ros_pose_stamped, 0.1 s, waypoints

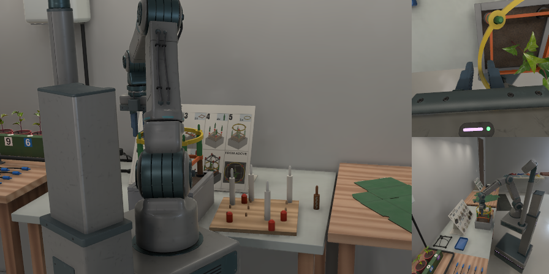R 318 412 995, 0 0 -100, 46 -89 0, 24. Base. Camera -651 -845 1367, 69 69 -24, 70 -71 -3
pose: {position: {x: 0.3176, y: 0.4120, z: 0.9947}, orientation: {x: 0.972, y: 0.236, z: -0.001, w: 0.001}}
gripper: {position: 0.0244}
base: {forward: 0.0000, left: 0.0000, turn_left: 0.000}

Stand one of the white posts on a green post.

pose: {position: {x: 0.3174, y: 0.4111, z: 1.0078}, orientation: {x: 0.973, y: 0.231, z: 0.000, w: 0.000}}
base: {forward: -0.0002, left: 0.0000, turn_left: 0.000}
